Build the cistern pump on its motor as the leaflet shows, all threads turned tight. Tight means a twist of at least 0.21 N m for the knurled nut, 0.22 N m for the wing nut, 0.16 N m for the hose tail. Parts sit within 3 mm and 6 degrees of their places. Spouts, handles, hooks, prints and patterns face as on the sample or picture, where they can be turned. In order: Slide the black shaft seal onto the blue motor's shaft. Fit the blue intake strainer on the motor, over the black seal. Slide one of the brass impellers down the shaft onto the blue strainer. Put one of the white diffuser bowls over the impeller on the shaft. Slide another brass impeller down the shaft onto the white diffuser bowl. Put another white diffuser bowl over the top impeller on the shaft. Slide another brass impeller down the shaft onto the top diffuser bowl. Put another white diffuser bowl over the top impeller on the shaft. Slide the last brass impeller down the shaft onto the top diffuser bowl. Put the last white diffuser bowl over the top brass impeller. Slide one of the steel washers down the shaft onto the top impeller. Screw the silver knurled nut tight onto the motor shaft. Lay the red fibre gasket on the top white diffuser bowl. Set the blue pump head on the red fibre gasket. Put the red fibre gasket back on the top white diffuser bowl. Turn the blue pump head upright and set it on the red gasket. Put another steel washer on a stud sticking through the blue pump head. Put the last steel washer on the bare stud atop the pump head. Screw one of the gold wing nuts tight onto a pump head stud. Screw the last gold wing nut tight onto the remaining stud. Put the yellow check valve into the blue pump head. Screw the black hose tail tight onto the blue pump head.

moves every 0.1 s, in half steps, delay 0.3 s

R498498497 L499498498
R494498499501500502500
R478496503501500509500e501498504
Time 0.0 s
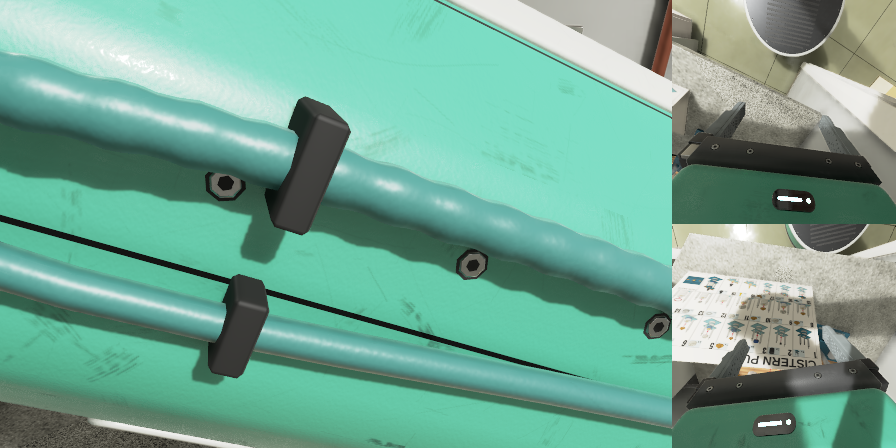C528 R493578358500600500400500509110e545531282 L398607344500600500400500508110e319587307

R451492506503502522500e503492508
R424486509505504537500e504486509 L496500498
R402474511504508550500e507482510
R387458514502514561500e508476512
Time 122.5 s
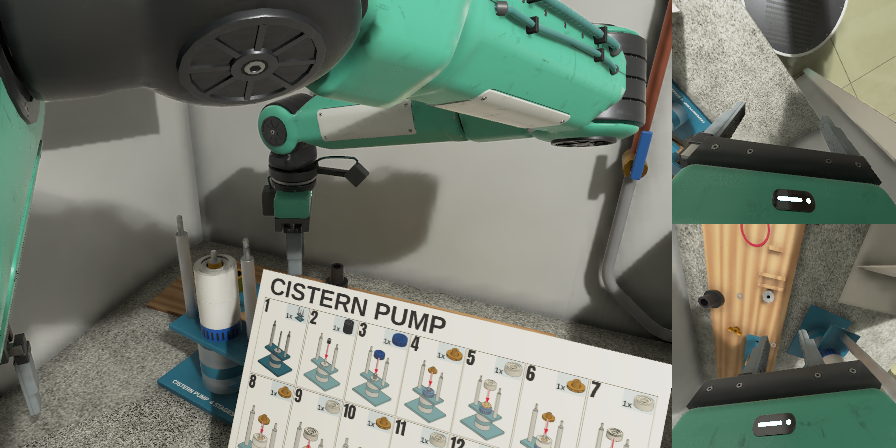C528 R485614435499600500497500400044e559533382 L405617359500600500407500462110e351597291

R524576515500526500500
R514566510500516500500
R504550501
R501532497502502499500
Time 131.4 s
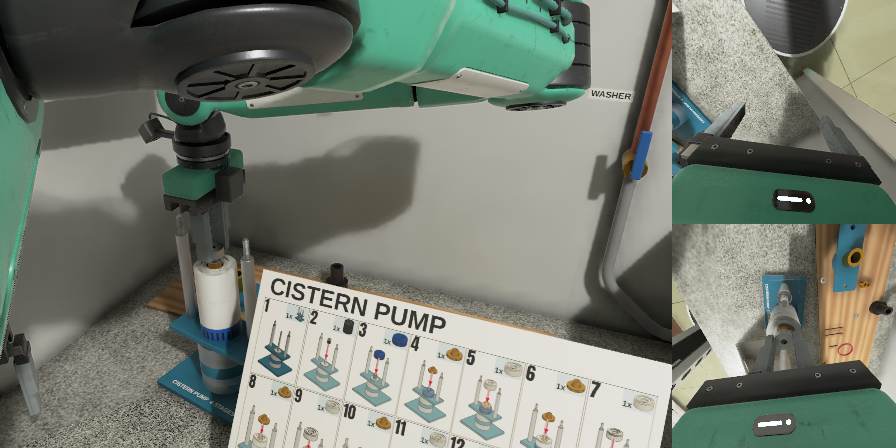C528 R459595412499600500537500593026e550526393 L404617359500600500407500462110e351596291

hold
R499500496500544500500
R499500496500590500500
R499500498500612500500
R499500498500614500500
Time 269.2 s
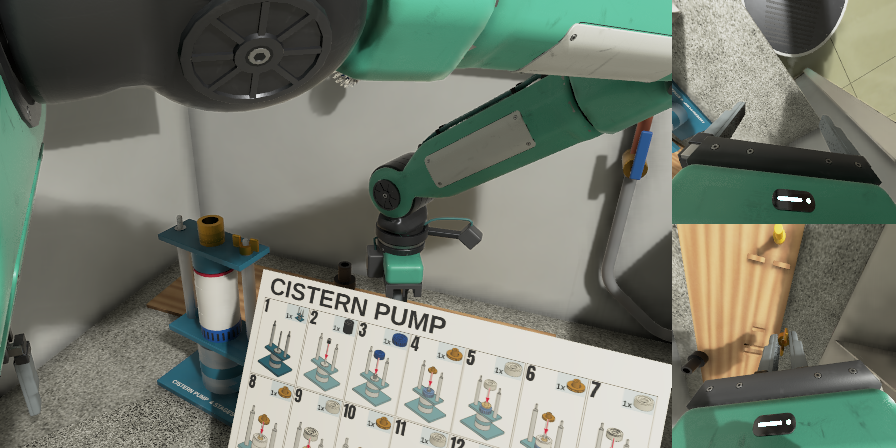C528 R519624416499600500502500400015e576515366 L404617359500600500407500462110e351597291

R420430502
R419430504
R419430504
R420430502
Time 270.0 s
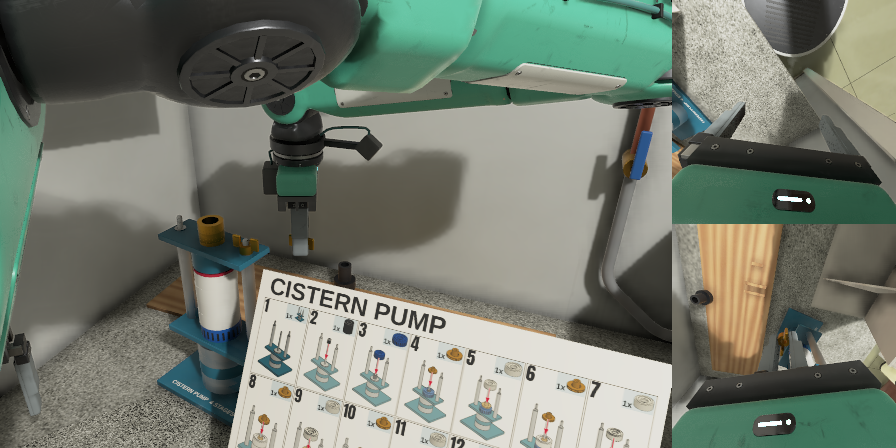C528 R486595418499600500502500400015e568521376 L405617359500600500407500462110e351597291

R405456505500504500500
R402470504
R412482503500502500500
R429492501499504498500
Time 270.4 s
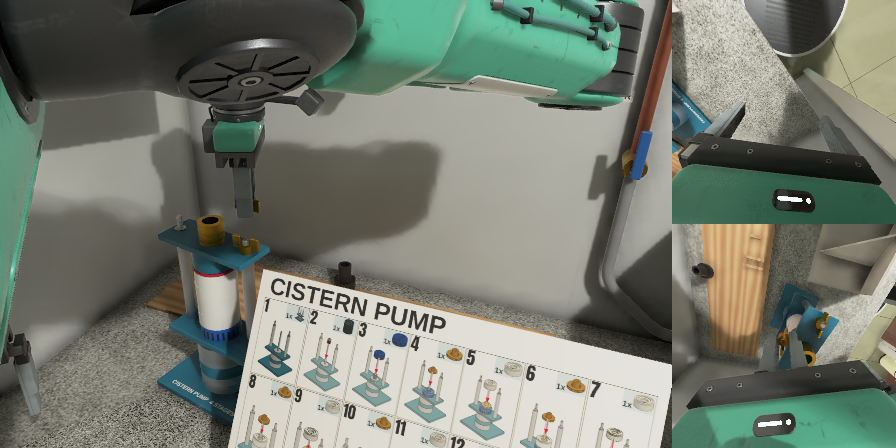C528 R467582420500600501501501400015e558525387 L405617359500600500407500462110e351597291

R453506499
R473516496
R489518498
R497514497
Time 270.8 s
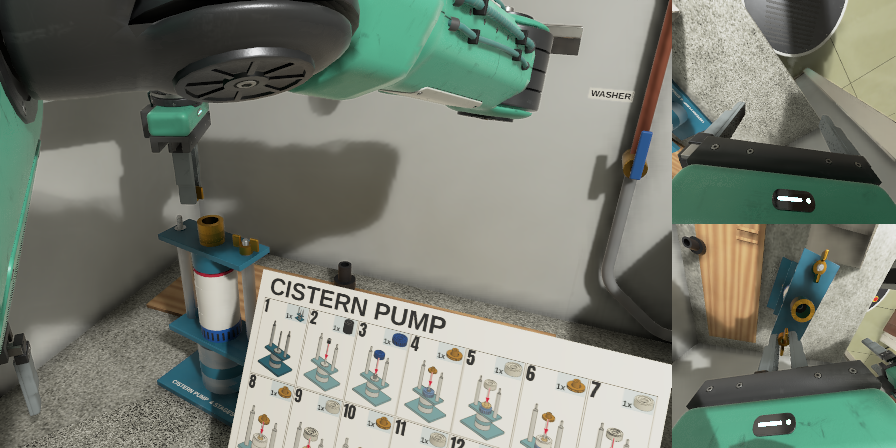C528 R450579421501600500499500400015e542531398 L404617359500600500407500462110e351597291

hold
R499500496
hold
hold
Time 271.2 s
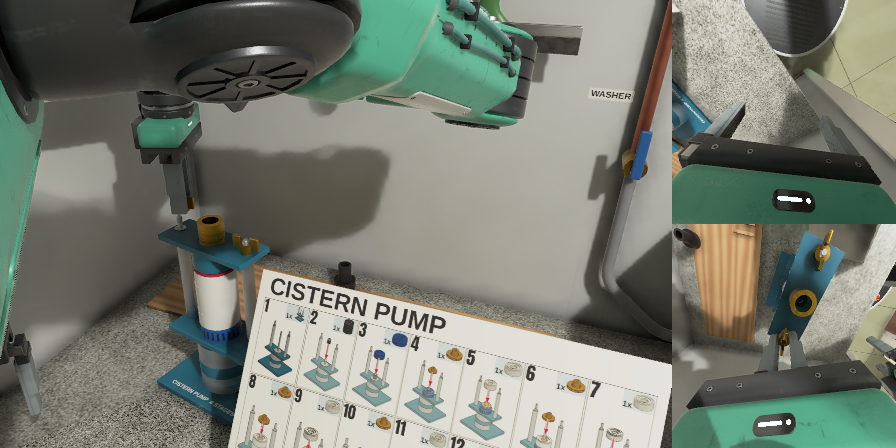C528 R448583421500600500499500400015e538533399 L405617359500600500407500462110e351597291

R495500498
R490504497503498501500
R490508497
R492508496
R495508498
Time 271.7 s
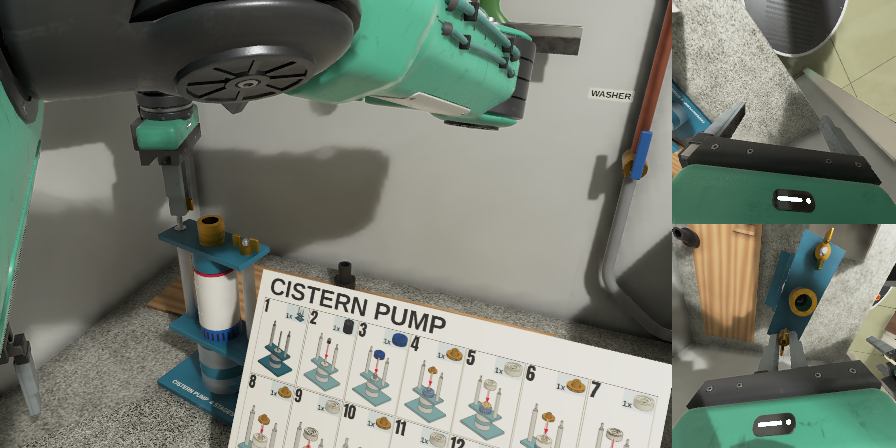C528 R448583421500600500499500400015e538533399 L405617359500600500407500462110e351597291

R499508496
hold
hold
hold
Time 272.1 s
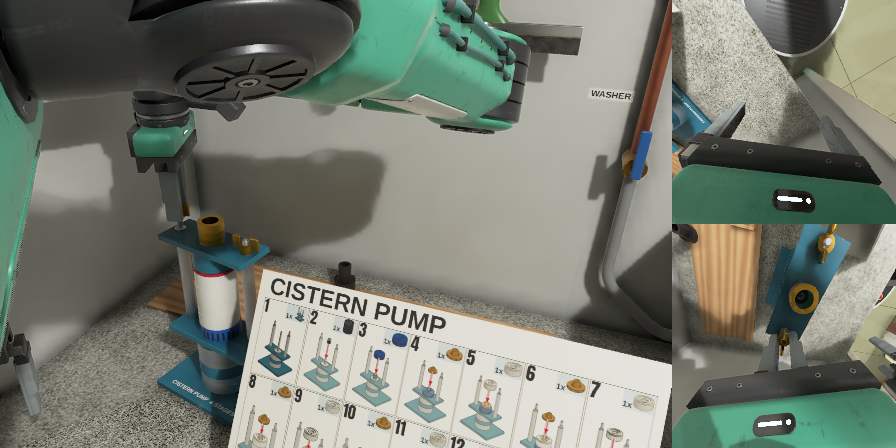C528 R446585421500600501500501400015e537534399 L404617359500600500407500462110e351597291

R499502496
R499506496
R499510498
R499508498
R497504499
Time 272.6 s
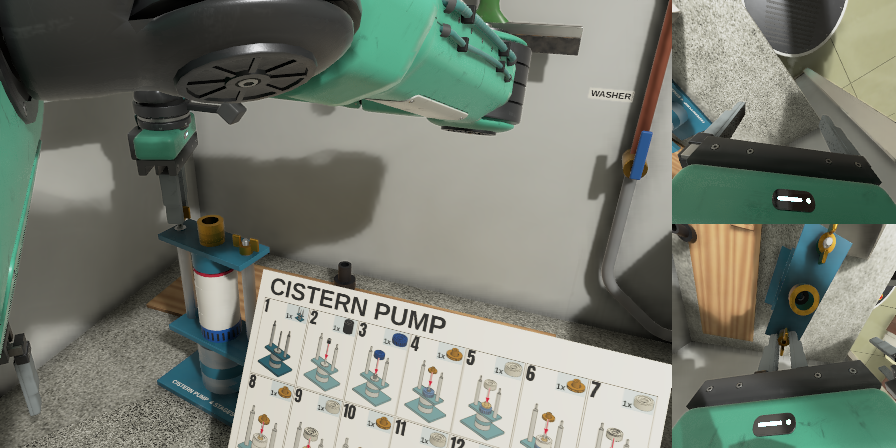C528 R447586420500600501500501400015e537535399 L405617359500600500407500462110e351597291

hold
hold
R499500496500500500540
R499500496500500500540
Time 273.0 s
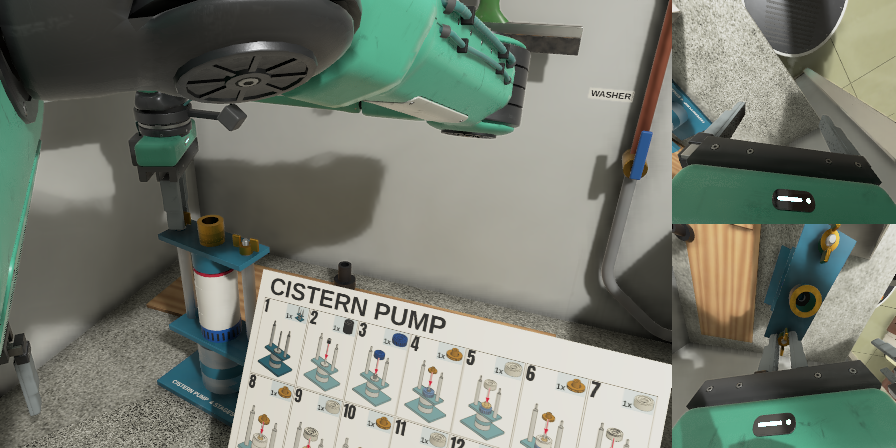C528 R447588421500600501500501400015e537536399 L405617359500600500407500462110e351597291

R499500498500500500540
hold
hold
hold
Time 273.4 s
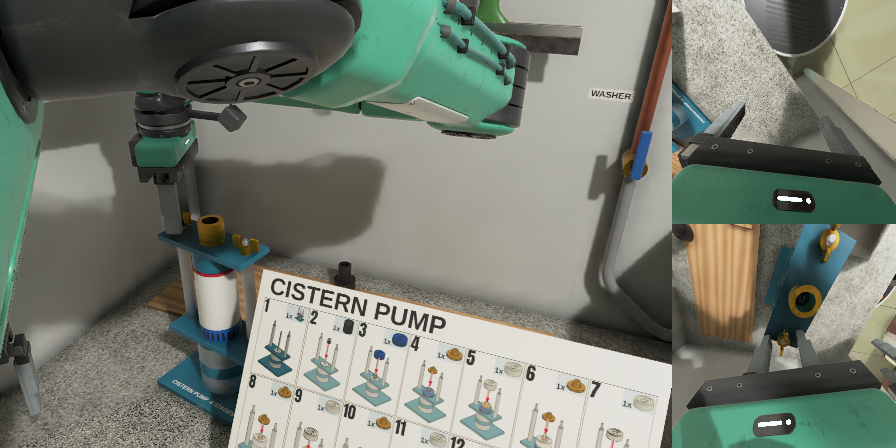C528 R446588420500600501500501400047e537536399 L405617359500600500407500462110e351597291

R499492496
R499484496
R499478492
R501482483
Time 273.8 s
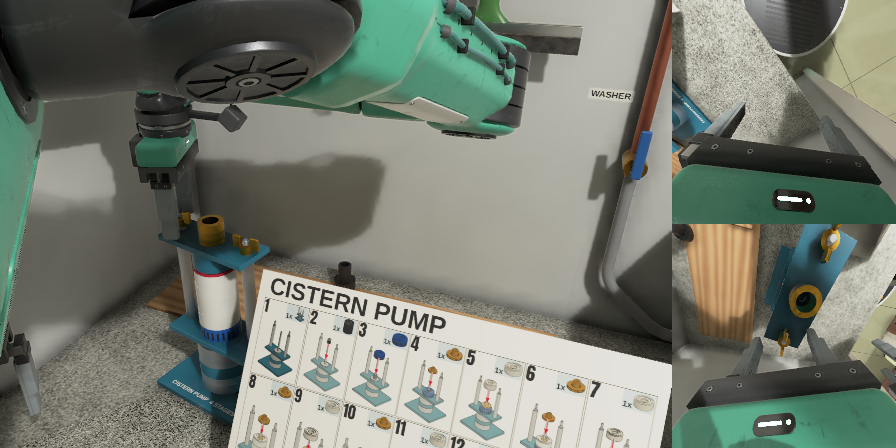C528 R447588421500600501500501400066e537536399 L405617359500600500407500462110e351597291

R500488475
R499494473
R504496480
R515498488
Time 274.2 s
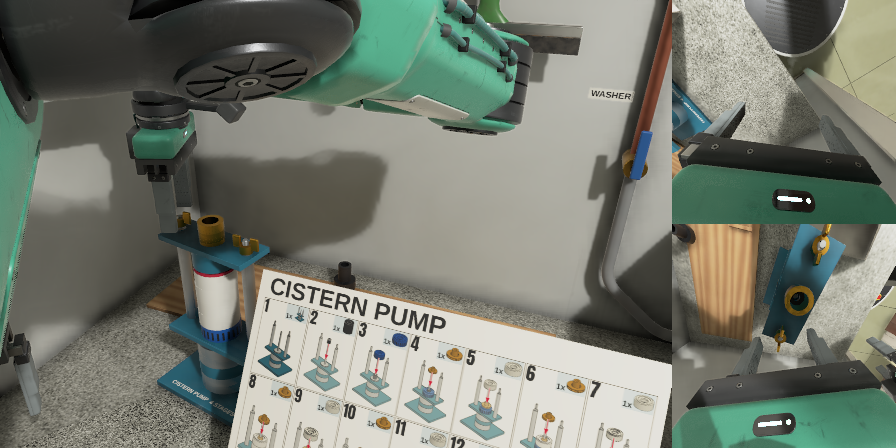C528 R447585419500600501500501400066e538535399 L404617359500600500407500462110e351597291

R523498486
R528498476e528484488
R519498470e522488490
R505498465
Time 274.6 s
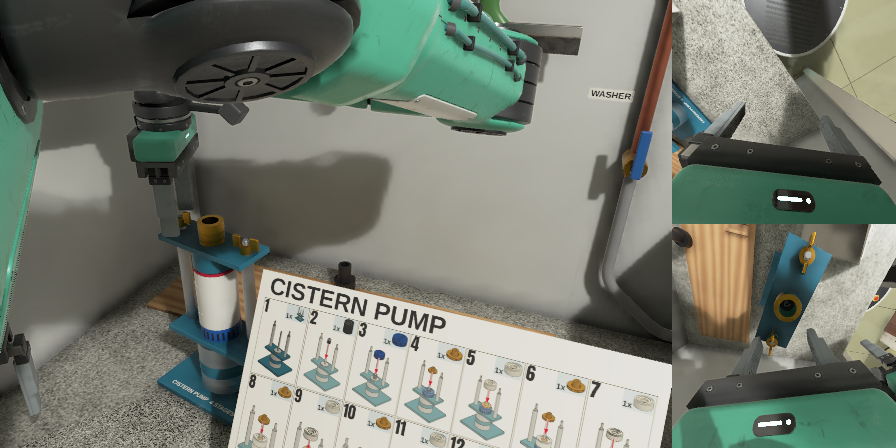C528 R449585415500600501500501400066e540534398 L404617359500600500407500462110e351597291

R485498467
R469498471
R457498481
R452498495
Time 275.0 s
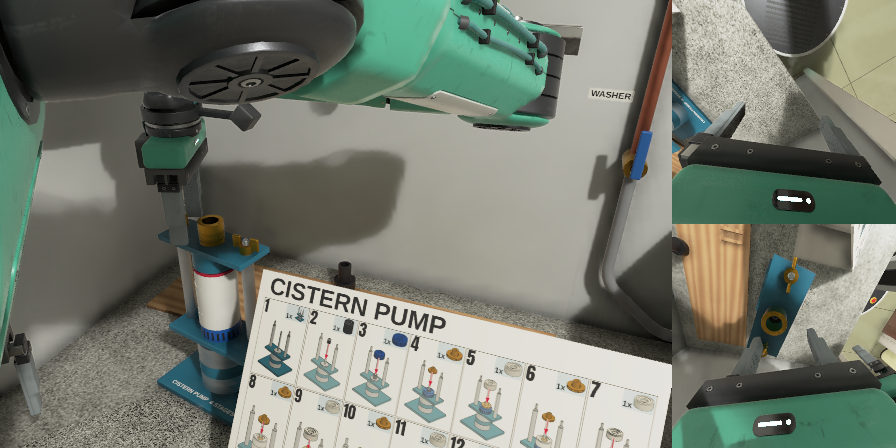C528 R452585409499600501499501400066e544532395 L405617359500600500407500462110e351597291

R457498510
R468498524
R487498530
R505498532
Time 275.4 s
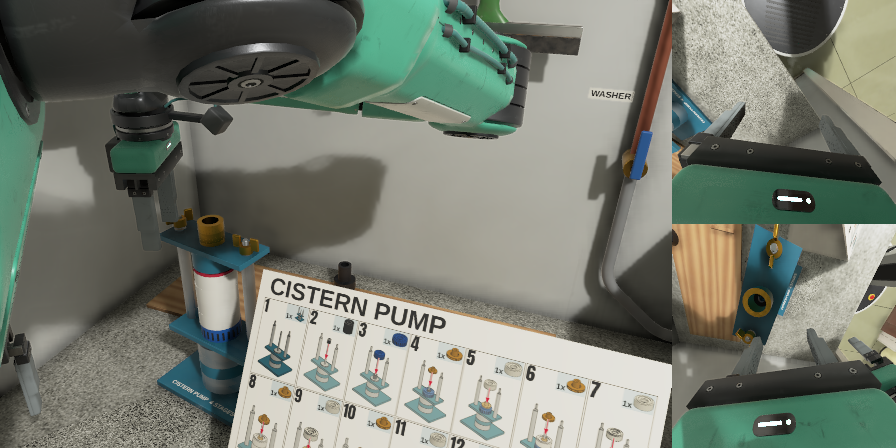C528 R444585407500600501499501400065e537536398 L405617359500600500407500462110e351597291

R522498526
R534498518
R542498507
R545498491
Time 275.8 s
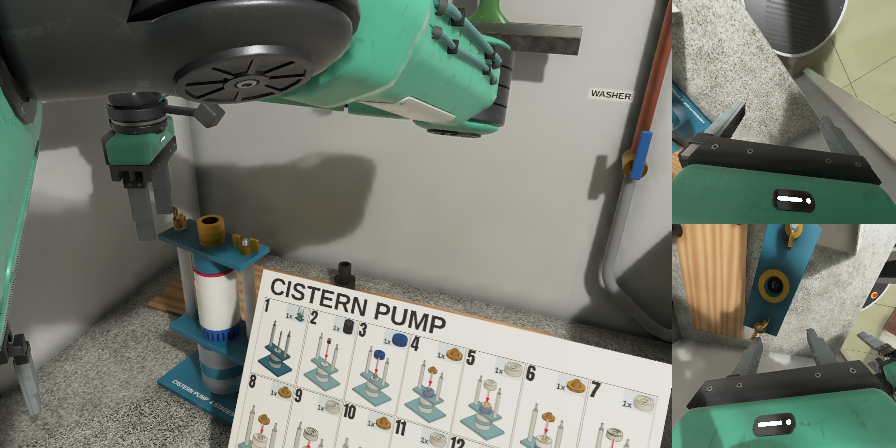C528 R442585414500600500500500400065e534536400 L404617359500600500407500462110e351597291

R538498476
R523498467
R502498463
R483500463
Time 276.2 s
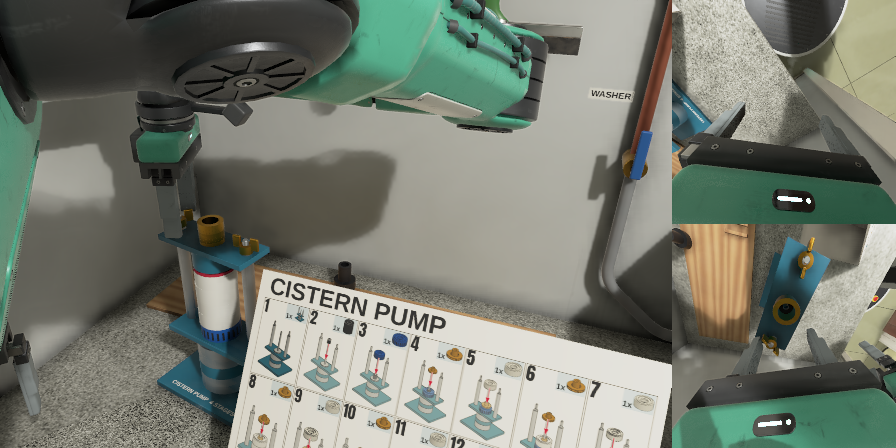C528 R450585414499600501500501400066e541534397 L404617360500600500407500462110e351597291

R469500471
R457498481
R454498497
R455498509
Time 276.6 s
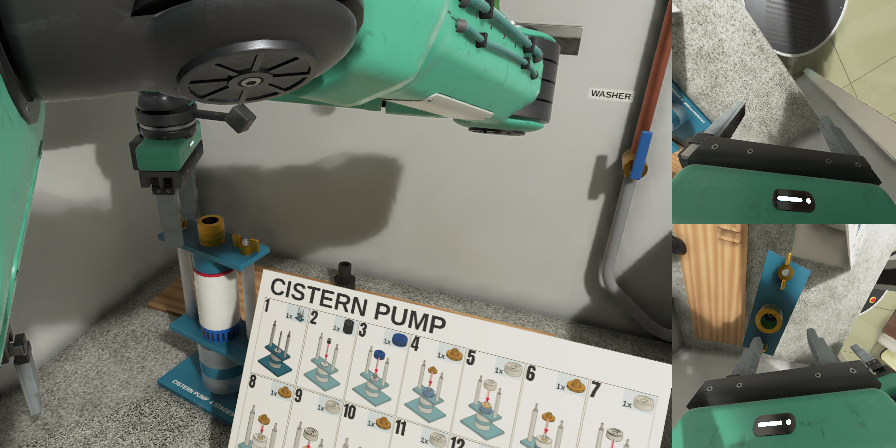C528 R450585408500600501499501400066e543534395 L405617359500600500407500462110e351597291

R467498522
R487498530
R507498532
R522498528
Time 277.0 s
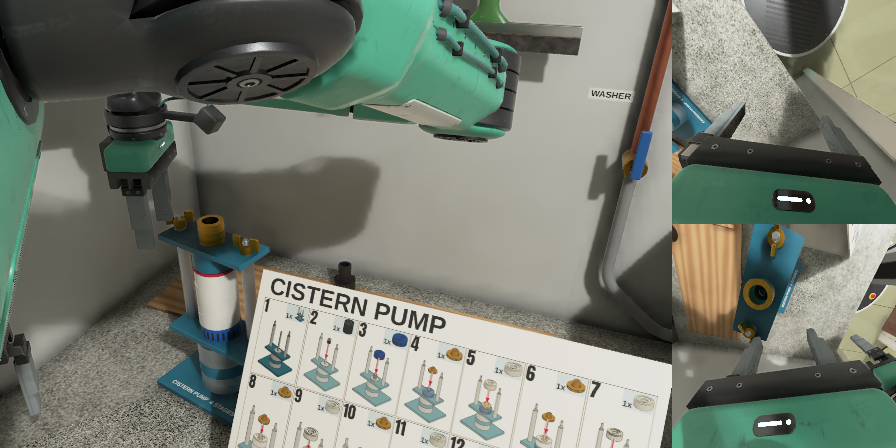C528 R442585408500600500499500400065e535537399 L404617359500600500407500462110e351597291

R534498518
R544498506
R545498491
R538498476
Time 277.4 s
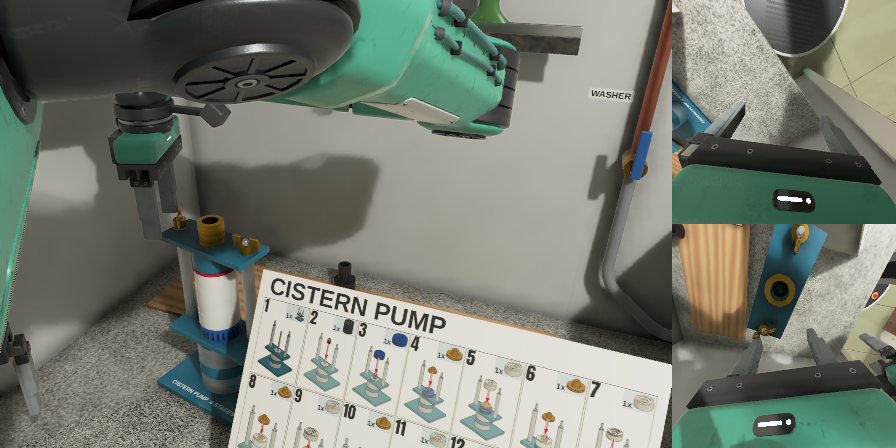C528 R444585415499600500500500400065e535536400 L404617359500600500407500462110e351597291

R520498466e520488491
R500498462e504496499
R492498469
R492498482
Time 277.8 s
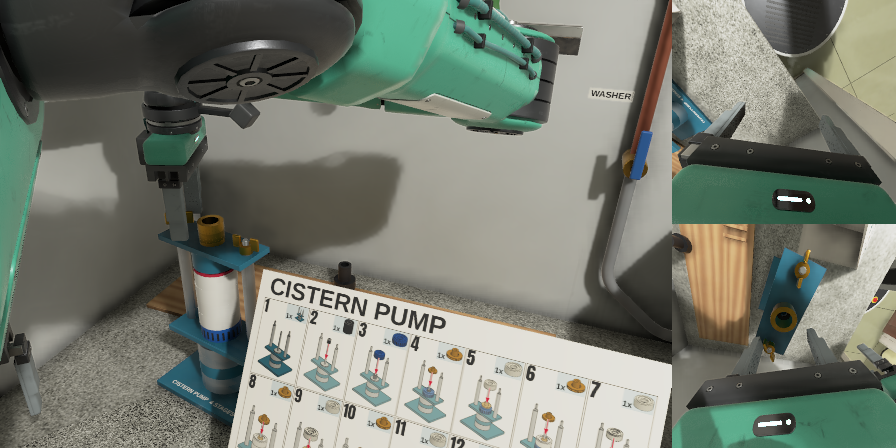C528 R452585413499600501500501400066e543534396 L405617359500600500407500462110e351597291

R497498491
hold
hold
R482498491
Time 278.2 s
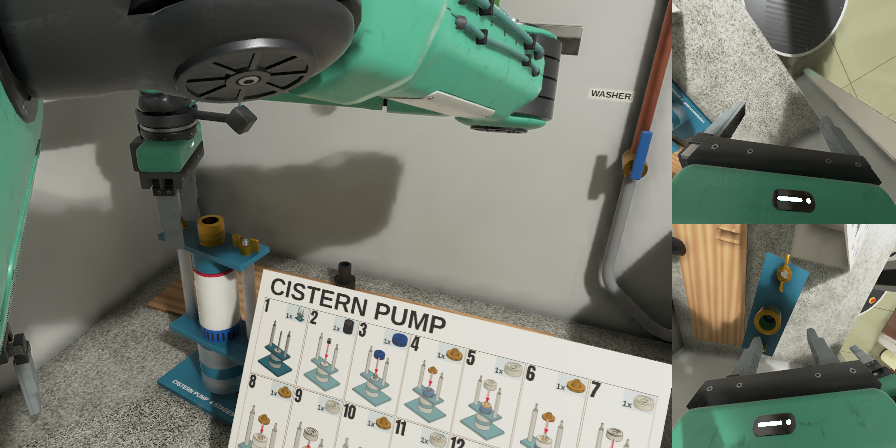C528 R451585408500600501499501400066e544533395 L404617359500600500407500462110e351596291

R464498487
R453498493
R453498504
R462498517
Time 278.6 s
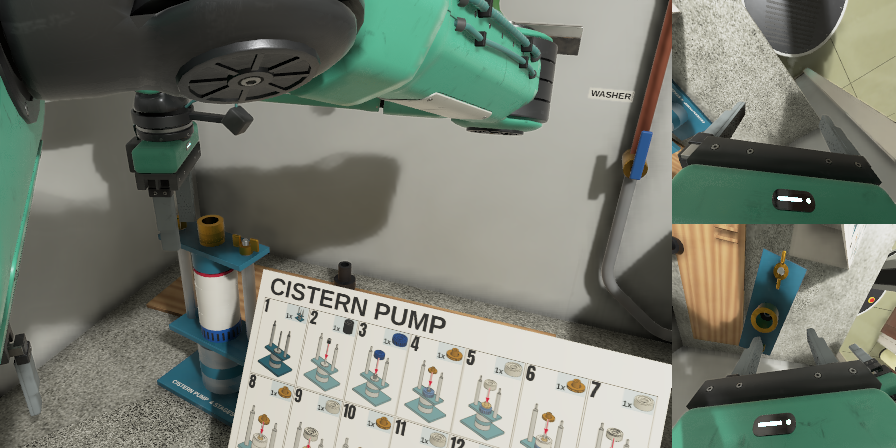C528 R450585407500600500499500400066e543534396 L405617359500600500407500462110e351596291

R478498529
R498498532
R515498531
R531498521
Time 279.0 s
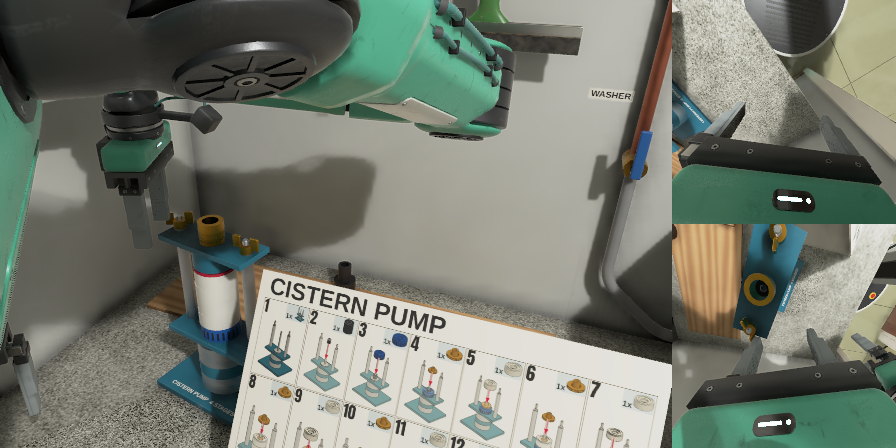C528 R441585409500600500499500400065e534537400 L404617359500600500407500462110e351596291

R542498511
R545498495
R543498483
R528498471
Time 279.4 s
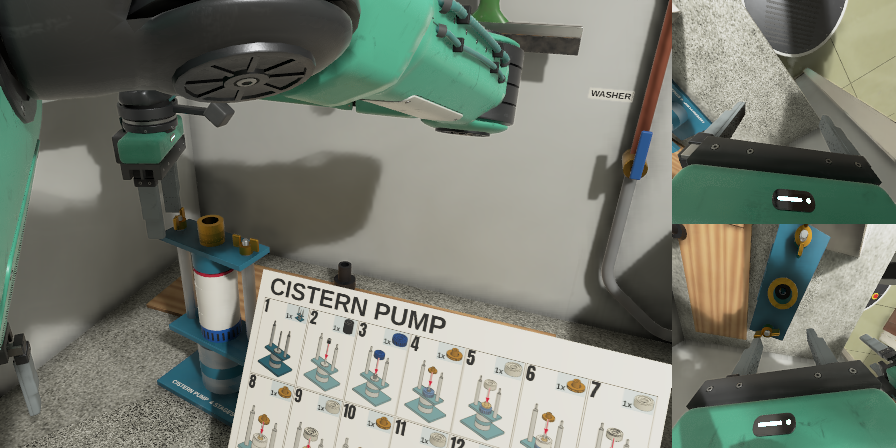C528 R446585415499600500500500400066e538535398 L404617359500600500407500462110e351596291

R510498463
R490500463
R474500467
R467498477
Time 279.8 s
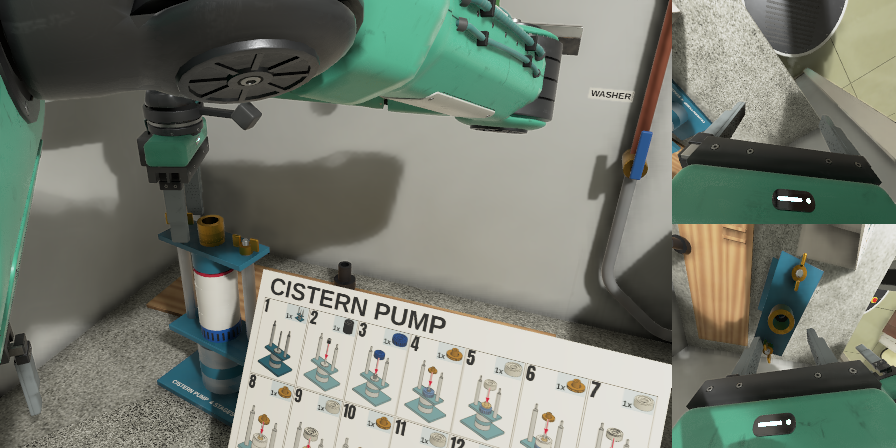C528 R452585412499600501499501400066e544533395 L405617359500600500407500462110e351596291

R470496487
R479488494
R490480497
R497476503
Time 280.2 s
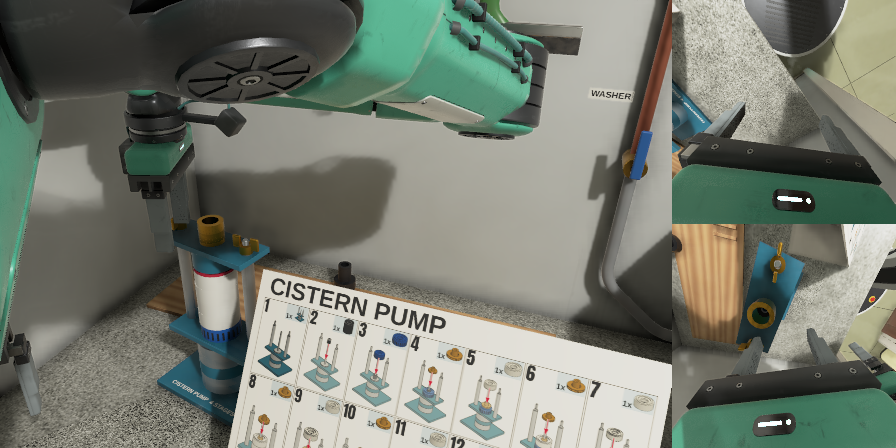C528 R448585407500600501499501400066e541535396 L405617359500600500407500462110e351596291

R499480509
R500488523
R500494536
R501498546
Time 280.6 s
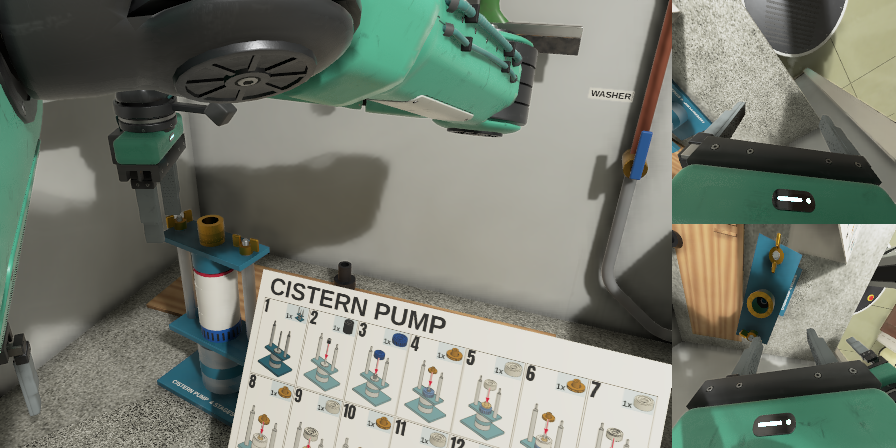C528 R446582407500600501500501400066e539535398 L404617359500600500407500462110e351596291

R501500546500500500479
R502500535
R500498523502494499500
R499498511503458501500e498486507
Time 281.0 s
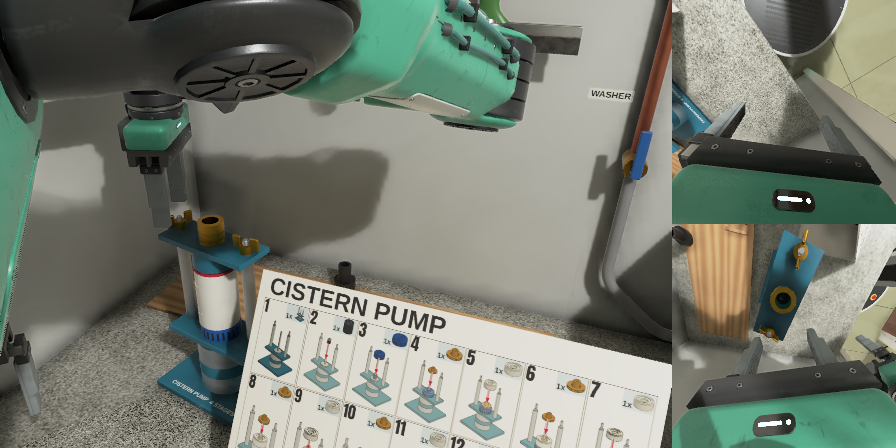C528 R447581416500600500500500400062e538534399 L405617359500600500407500462110e351596291

R498498501501422502500
R501496496500422500500
R499498496502440499500
R499504498502460499500
